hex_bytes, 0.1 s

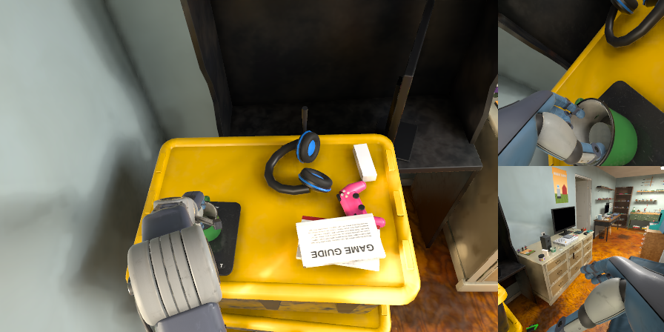R 223 560 -251, -7 65 76, 99 -3 11, 81, tips 13 -10 103, 18 89 104, 3 90 105, -11 90 102. L -226 846 487, 0 100 0, -1 0 -100, 29, tips 12 -11 105, 13 -68 105, 5 -37 55, -8 -35 49. Camera 1963, -9 79 60, 99 12 0

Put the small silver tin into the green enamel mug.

8008008008008008000008008008008008008008008008008008008007FF7FE7BD800800800A11800800800800800800800800800800800800
